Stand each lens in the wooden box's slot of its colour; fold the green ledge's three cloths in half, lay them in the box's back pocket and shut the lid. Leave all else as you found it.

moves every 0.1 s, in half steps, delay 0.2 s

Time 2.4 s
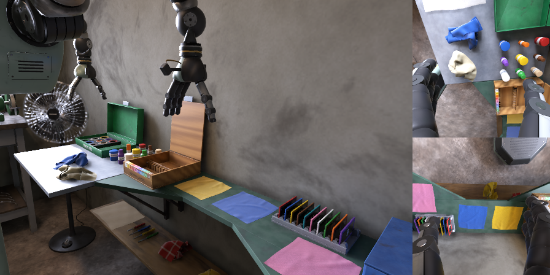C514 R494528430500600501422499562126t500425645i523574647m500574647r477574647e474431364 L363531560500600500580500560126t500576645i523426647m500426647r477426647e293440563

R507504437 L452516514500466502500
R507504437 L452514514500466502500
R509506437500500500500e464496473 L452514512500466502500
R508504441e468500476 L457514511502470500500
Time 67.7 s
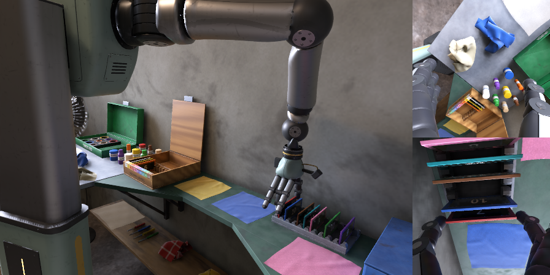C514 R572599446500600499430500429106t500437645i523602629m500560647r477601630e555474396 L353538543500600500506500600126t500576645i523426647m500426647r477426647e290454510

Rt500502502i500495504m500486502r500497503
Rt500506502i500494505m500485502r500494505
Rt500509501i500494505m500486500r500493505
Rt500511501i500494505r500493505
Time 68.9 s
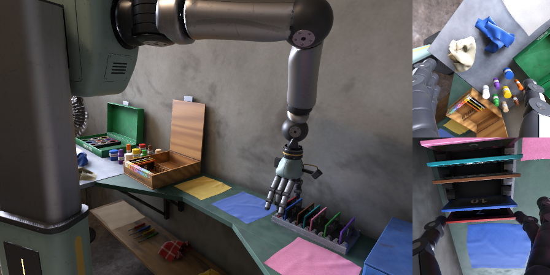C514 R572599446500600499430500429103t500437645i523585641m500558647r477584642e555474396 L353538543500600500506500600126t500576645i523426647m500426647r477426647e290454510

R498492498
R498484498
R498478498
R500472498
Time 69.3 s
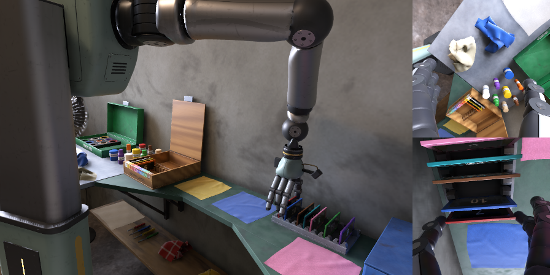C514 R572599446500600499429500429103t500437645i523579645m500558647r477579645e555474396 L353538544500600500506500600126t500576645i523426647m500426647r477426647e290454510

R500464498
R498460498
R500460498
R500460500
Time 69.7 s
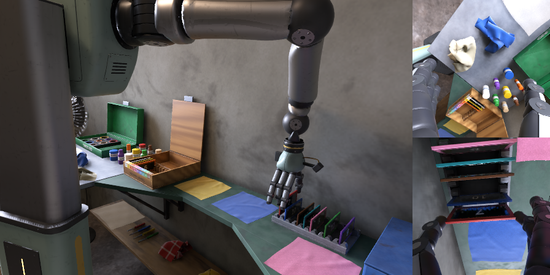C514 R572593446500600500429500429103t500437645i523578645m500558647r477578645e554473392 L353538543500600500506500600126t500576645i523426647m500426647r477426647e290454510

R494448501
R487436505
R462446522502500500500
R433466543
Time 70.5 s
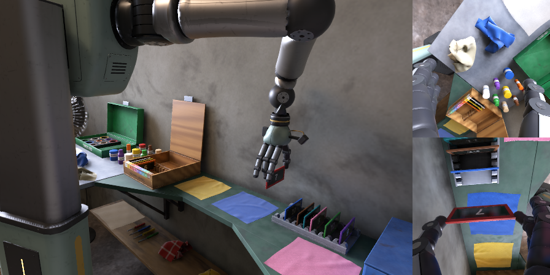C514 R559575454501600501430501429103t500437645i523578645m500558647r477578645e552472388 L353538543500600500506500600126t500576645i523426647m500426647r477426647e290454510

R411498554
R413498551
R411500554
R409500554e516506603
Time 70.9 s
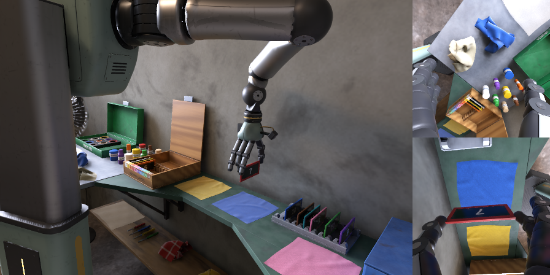C514 R541575466500600500429500429103t500437645i523578645m500558647r477578645e557473402 L353538544500600500506500600126t500576645i523426647m500426647r477426647e290454510

R411500554e507506611
R413498553e500506615
R410500550500500502500e492506614
R411500552
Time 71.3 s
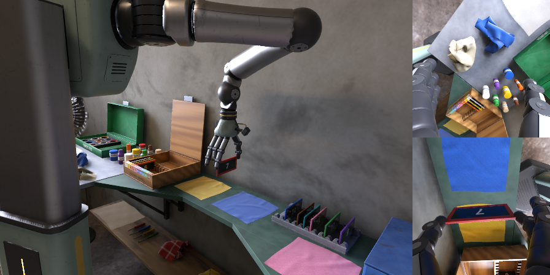C514 R521575479501600500429500429103t500437645i523578645m500558647r477578645e560475425 L353538544500600500506500600126t500576645i523426647m500426647r477426647e290454510

R412500549
R408500550e461502623
R408500550e453488623
R412500549500498502500e442494611
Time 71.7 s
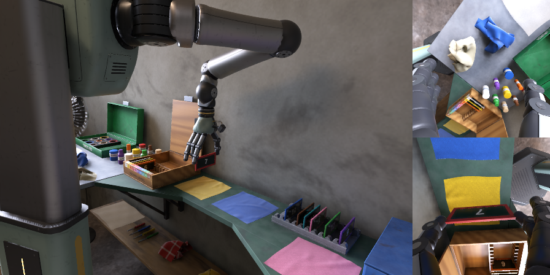C514 R502576490500600500429500429103t500437645i523578645m500558647r477578645e556477450 L353538544500600500506500600126t500576645i523426647m500426647r477426647e290454510

R410500550e434496604
R410500548e424486602
R412500547e421492590
R412500549e421502578
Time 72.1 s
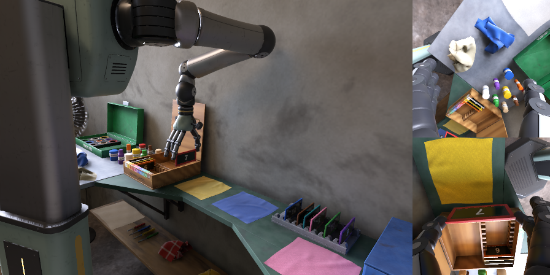C514 R483576502500600500430500429103t500437645i523578645m500558647r477578645e544475476 L352538544500600500506500600126t500576645i523426647m500426647r477426647e290454510

R412500547
R412500547
R416506547
R418512546
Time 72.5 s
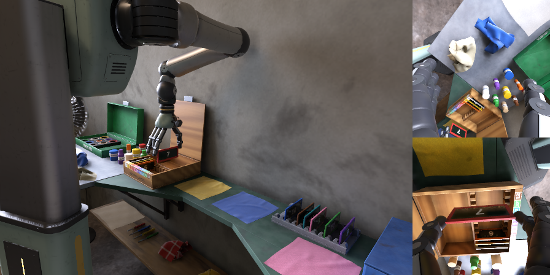C514 R463577513500600500430500429103t500437645i523578645m500558647r477578645e526474494 L352538544500600500506500600126t500576645i523426647m500426647r477426647e290454510

R433522541
R448530534
R468528523
R483518514
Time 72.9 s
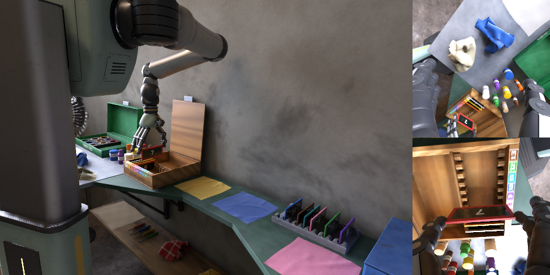C514 R445580524500600500430500429103t500437645i523578645m500558647r477578645e509479504 L352538544500600500506500600126t500576645i523426647m500426647r477426647e290454510

R491510504
R498502498
R502498498
hold
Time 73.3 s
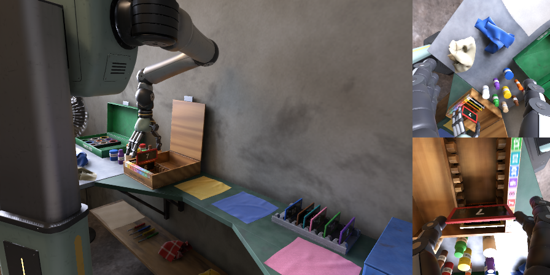C514 R440585528500600500430500428103t500437645i523578645m500558647r477578645e502482506 L352538544500600500506500600126t500576645i523426647m500426647r477426647e290454510

hold
R502498498500502500500
hold
R503500495
R503504493
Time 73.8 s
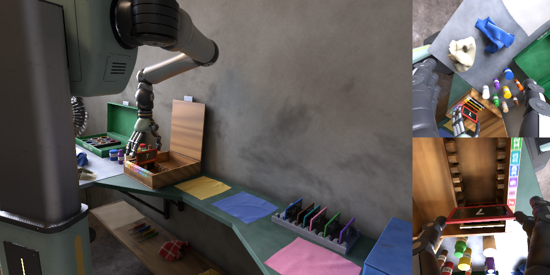C514 R440585528500600500430500429103t500437645i523578645m500558647r477578645e502482506 L352538544500600500506500600126t500576645i523426647m500426647r477426647e290454510

R503508495
R502508498
R502508498
R502510498
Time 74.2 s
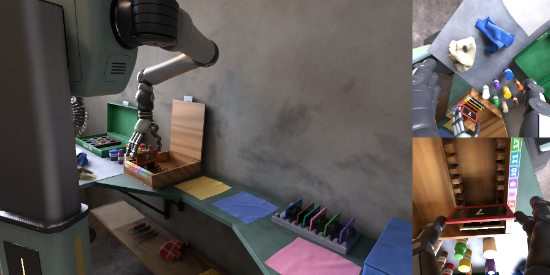C514 R440586528500600500429500429103t500437645i523578645m500558647r477578645e503483506 L352538544500600500506500600126t500576645i523426647m500426647r477426647e290454510

R502510498
R502510498
R502508498
R502508498
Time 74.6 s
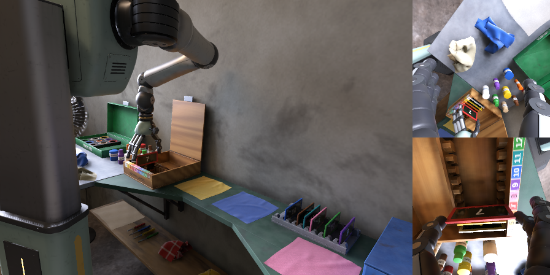C514 R440588528500600500429500429103t500437645i523578645m500558647r477578645e502484506 L352538544500600500506500600126t500576645i523426647m500426647r477426647e290454510

R500508498
R499508496
R501508496
R502510498
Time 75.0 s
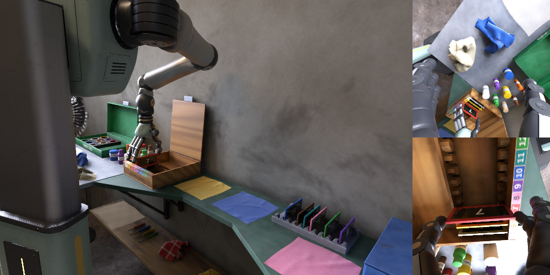C514 R440590528500600500430500429103t500437645i523578645m500558647r477578645e502486506 L352538544500600500506500600126t500576645i523426647m500426647r477426647e290454510

R502510498
R502508498
R502508498e496502501
R502506498e493496504
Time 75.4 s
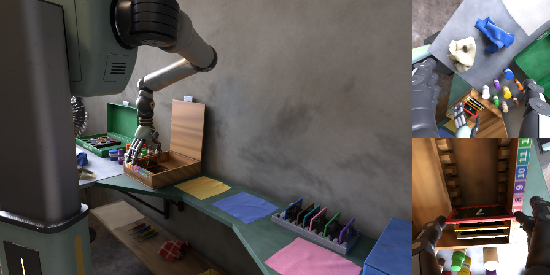C514 R440593528500600500429500429103t500437645i523578645m500558647r477578645e501487505 L352538544500600500506500600126t500576645i523426647m500426647r477426647e290454510

Re498500500
hold
R501500496
hold
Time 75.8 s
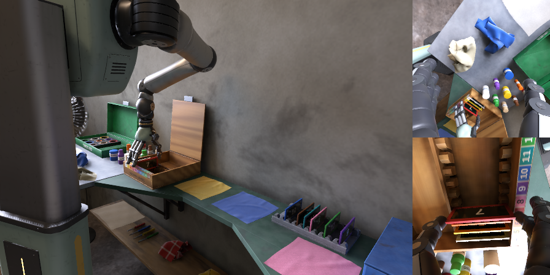C514 R440594528500600500430500429103t500437645i523578645m500558647r477578645e501487506 L352538544500600500506500600126t500576645i523426647m500426647r477426647e290454510

hold
hold
R503498497
R503498495
hold
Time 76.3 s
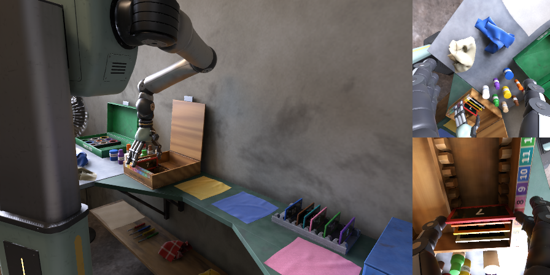C514 R440595528500600500430500429103t500437645i523578645m500558647r477578645e501488505 L352538544500600500506500600126t500576645i523426647m500426647r477426647e290454510

hold
R502496498t500507501m500488501
Rt500503501m500496501
Rt500499500m500501500
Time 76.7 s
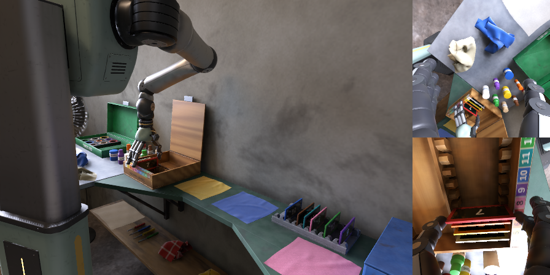C514 R441595527500600500430500429103t500437645i523578645m500558647r477578645e501488505 L352538544500600500506500600126t500576645i523426647m500426647r477426647e290454510

hold
Rt500499500m500501500
Rt500499500
Rt500497500m500503500
Rt500493501i500507496m500508500r500507496
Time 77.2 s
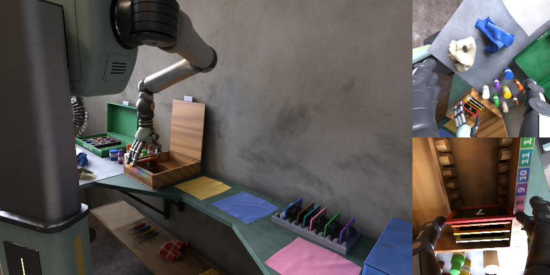C514 R441594527500600500430500429107t500435645i523578645m500560647r477578645e501488505 L352538544500600500506500600126t500576645i523426647m500426647r477426647e290454510

Rt500493500i500514492m500509500r500514492
Ri500514492r500517490
Rt500499500i500513491r500513491
R502496498t500501500i500512491r500511491
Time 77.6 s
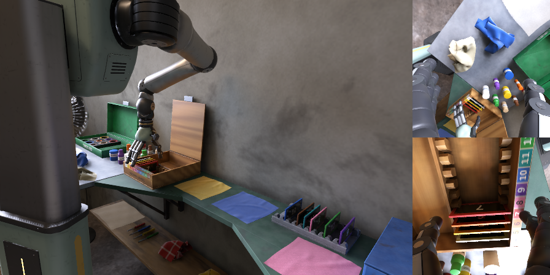C514 R441594527500600500430500429122t500428645i523587641m500568647r477587641e501488505 L352538544500600500506500600126t500576645i523426647m500426647r477426647e290454510

R502484498i500510492r500508494
R502468498
R509450494r500503498
R519442486
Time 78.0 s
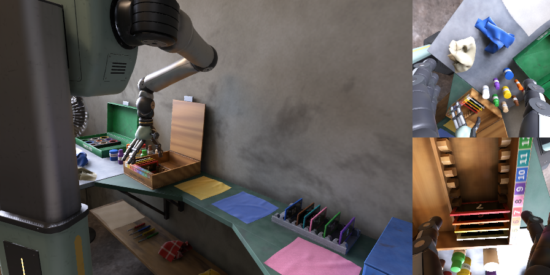C514 R441592527500600500430500429123t500429645i523600631m500569647r477601630e501487505 L352538544500600500506500600126t500576645i523426647m500426647r477426647e290454510

R545452472
R572476456e571474470
R587488449
R587494447
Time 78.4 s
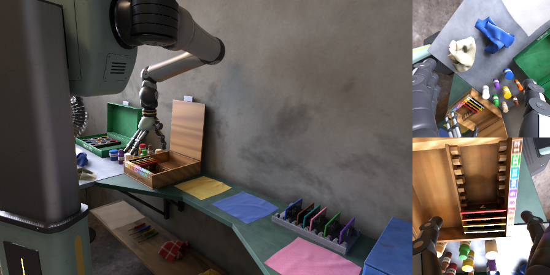C514 R447582523500600500429500429123t500429645i523602630m500569647r477602630e508481504 L352538544500600500506500600126t500576645i523426647m500426647r477426647e290454510

R587496447r500500499
R585496449
R585496447r500501499
R585494447r500504496e569484430
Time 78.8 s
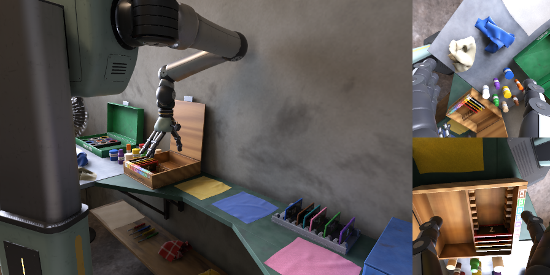C514 R466581512500600500429500429123t500429645i523602630m500569647r477601630e527477493 L353538544500600500506500600126t500576645i523426647m500426647r477426647e290454510

R585494447r500504496e566480425
R585496449
R589496446r500504497
R587496447
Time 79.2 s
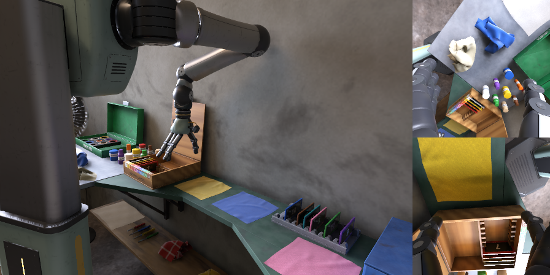C514 R485580501500600500429500429123t500429645i523602630m500569647r477600631e542474477 L352538544500600500506500600126t500576645i523426647m500426647r477426647e290454509

R587496447r500503497
R583496448500500498500r500501499
R583498448
R584498445
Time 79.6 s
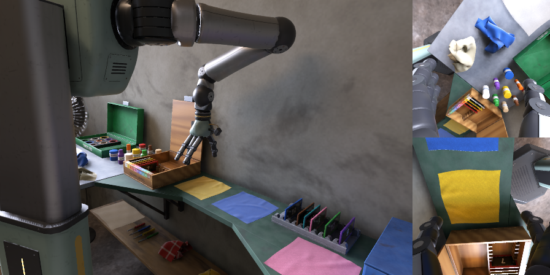C514 R504579489499600500429499429123t500429645i523602630m500569647r477603629e555473454 L353538544500600500506500600126t500576645i523426647m500426647r477426647e290454509

R584498443
R584498443
R582498444
R582498444
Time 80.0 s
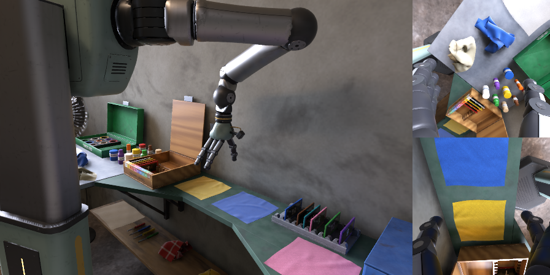C514 R522579478499600500430500429123t500429645i523602630m500569647r477603629e560473428 L353538544500600500506500600126t500576645i523426647m500426647r477426647e290454510

R582500442
R580500442500500498500
R581500440e476506425
R580500442e474512436
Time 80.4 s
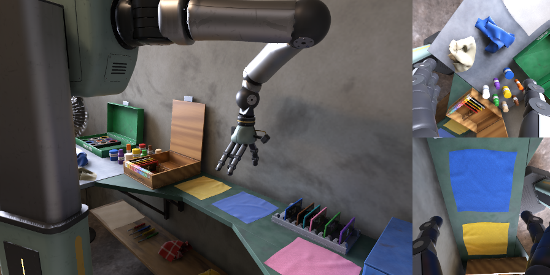C514 R540579465499600500429500429123t500429645i523602630m500569647r477603629e558473405 L353538543500600500506500600126t500576645i523426647m500426647r477426647e290454510

R578502443e475512442
R577502441e477506452
R579502438e479504459
R579500440e483502469
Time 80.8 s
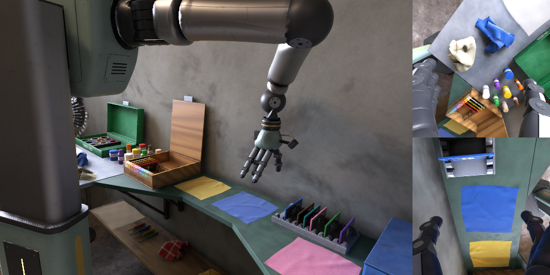C514 R557579453499600501430500429123t500429645i523602630m500569647r477603629e552475389 L353538543500600500506500600126t500576645i523426647m500426647r477426647e290454510

R577502441e487504478
R577504439e490502484
R576510443e497502495
R568520447e503500503
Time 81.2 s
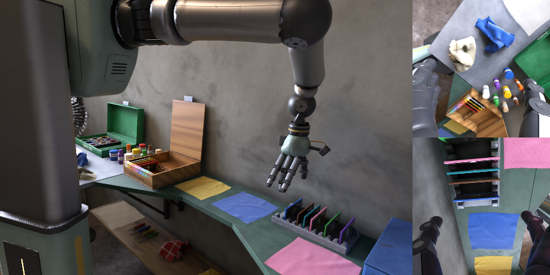C514 R575580440499600501430500429123t500429645i523602630m500569647r477603629e548476381 L353538543500600500506500600126t500576645i523426647m500426647r477426647e290454510

R550536459e512500516
R531546473498500498500e513498524
R515538485
R507526492
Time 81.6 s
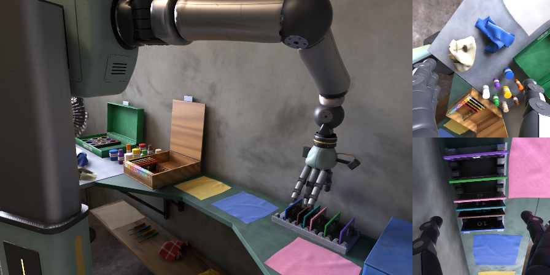C514 R589587430499600500430500429123t500429645i523602630m500569647r477603629e548476381 L353538543500600500506500600126t500576645i523426647m500426647r477426647e290454510

R501512494
hold
R498498498
hold
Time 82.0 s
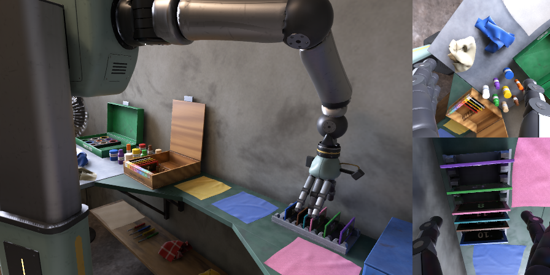C514 R591592428500600500430499429123t500429645i523602630m500569647r477603629e550476385 L353538544500600500506500600126t500576645i523426647m500426647r477426647e290454510

hold
hold
hold
R496498499
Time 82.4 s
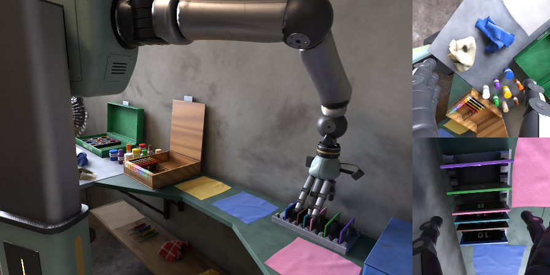C514 R590592428500600500430500429123t500429645i523602630m500569647r477603629e550476385 L353538543500600500506500600126t500576645i523426647m500426647r477426647e290454510

hold
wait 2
R498502500
R498508500502500500500
R498514498e506490511
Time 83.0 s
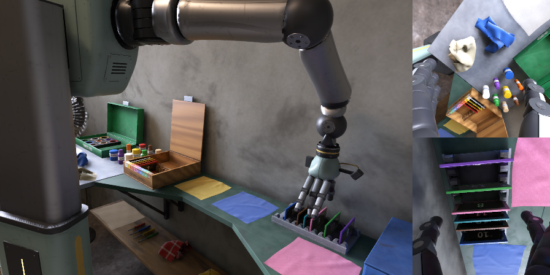C514 R590592428500600500430500429123t500429645i523602630m500569647r477603629e550476384 L353538543500600500506500600126t500576645i523426647m500426647r477426647e290454510

R498518498
R496520501
R498520500
R498516498
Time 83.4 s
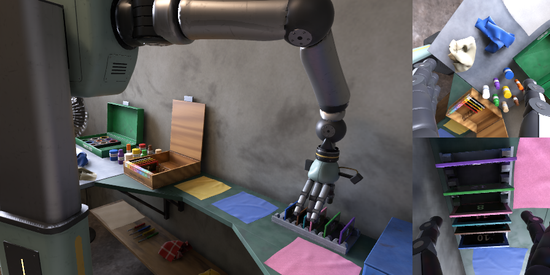C514 R590595428500600500430500429123t500429645i523602630m500569647r477603629e552475387 L353538543500600500506500600126t500576645i523426647m500426647r477426647e290454510

R498508498e509494514
R498502498
hold
hold
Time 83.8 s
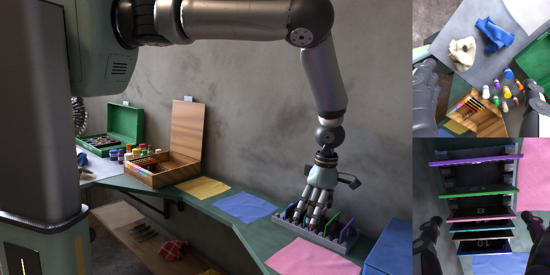C514 R590599429500600500430500429123t500429645i523602630m500569647r477603629e553474390 L353538543500600500506500600126t500576645i523426647m500426647r477426647e290454510

hold
Rt500501500m500498500
Rt500505500m500495500
Rt500508500m500491500
Rt500511500m500490500
Rt500509499m500495500
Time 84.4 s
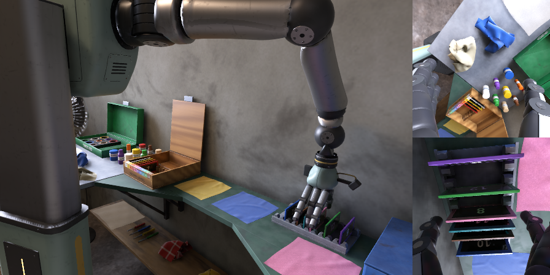C514 R590599429500600500430500429119t500430645i523602630m500567647r477603629e553474390 L353538543500600500506500600126t500576645i523426647m500426647r477426647e290454510

Rt500507499m500495500
Rt500497500m500494501r500499501
Rt500499502i500496503m500487502r500495504
Rt500503502i500494505m500483502r500494505
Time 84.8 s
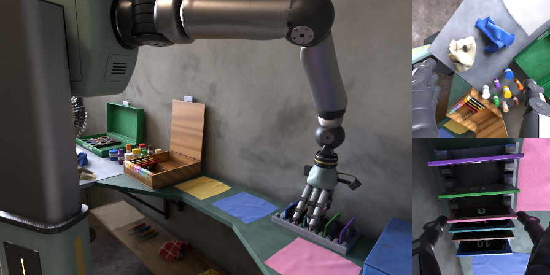C514 R590599429500600500430500429105t500439645i523602630m500561646r477603629e553474390 L353538543500600500506500600126t500576645i523426647m500426647r477426647e290454510

Rt500507502i500494505m500487501r500494505
Rt500512501i500494505m500487500r500494505
Ri500494505r500494505
Ri500493505r500493505
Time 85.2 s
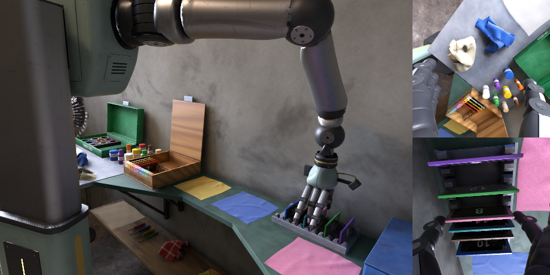C514 R590599428500600500430500429104t500435645i523597633m500556647r477598633e553474390 L353538543500600500506500600126t500576645i523426647m500426647r477426647e290454510

Ri500493504m500485501r500493505
hold
Ri500495503r500494503
Ri500493504r500497502
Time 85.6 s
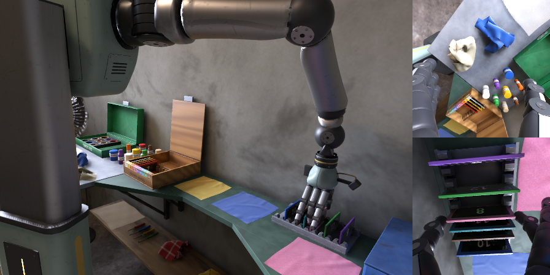C514 R590599429500600500430500429103t500437645i523590639m500558646r477591639e553474390 L353538544500600500506500600126t500576645i523426647m500426647r477426647e290454510

Ri500493504r500497502
R498492498r500496502
R498484498i500497501r500498501
R498476498
